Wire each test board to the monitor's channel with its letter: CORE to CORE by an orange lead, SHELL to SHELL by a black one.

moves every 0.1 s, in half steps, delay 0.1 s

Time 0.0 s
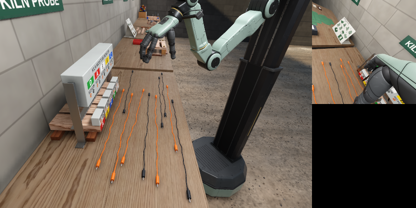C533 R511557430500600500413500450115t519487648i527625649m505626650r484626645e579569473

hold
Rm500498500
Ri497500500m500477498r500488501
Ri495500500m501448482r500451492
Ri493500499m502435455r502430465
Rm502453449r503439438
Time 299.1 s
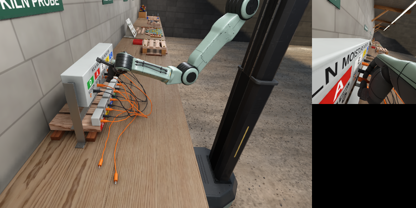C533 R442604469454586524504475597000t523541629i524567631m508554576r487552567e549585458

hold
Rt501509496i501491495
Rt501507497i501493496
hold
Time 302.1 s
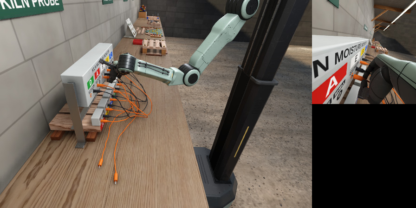C533 R445605470454586524504475597000t522544628i525564630m508553584r487549575e551587459

R498496498t503520488i504482488m500500496r500501497
R492496498t503519489i504483489r500501497
R486496498t502516492i503486492m500500497r500501497
R484498498t503518490i503484490m500501498r500501497
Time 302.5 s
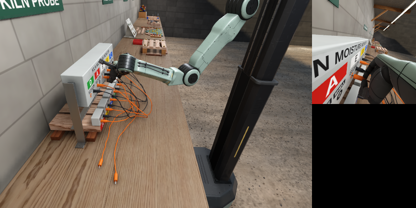C533 R445605470454586524504475597000t522545628i525564630m508552579r487550571e551587459

R482498498t504520489i504482488m500501498
R478498497t504520488i504480487m500502499r500501498
R474500495m500501499
R474502495
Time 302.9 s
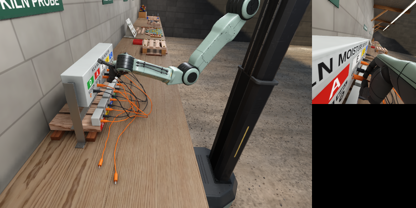C533 R444605470454586524504475597000t521545628i525565630m508553576r487551568e549585458

R474500495
R472500495
hold
hold
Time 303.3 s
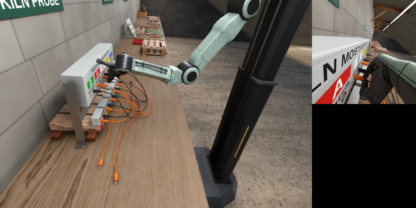C533 R443605470454586525505475597000t520546628i525565630m508554576r487551567e548584458

R480500495t505518490i504483489m500500501r500500501
R488500498500498498500t503507495i501494495m500499506r500498505
R494500498t502495500i499507499m499499510r500497508
R500500500t502491501i499512501m499499511r500499507
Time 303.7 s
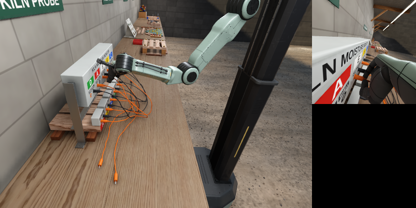C533 R443605470454585524505475597000t520545628i525565630m508554577r487551568e549585458

R504494500t501489503i498512502r500499507
R506492502t501493502m500499504r500500506
R508490502t500498500i499502500m500500502r500499504
R508488502i500499500
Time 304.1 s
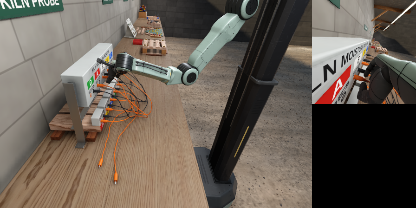C533 R443604470455586524504475597011t522535629i523578631m508552588r487549578e549586458

R512478506502496498500
R518466514504494496500
R521452533506488492500
R525444551508482486500
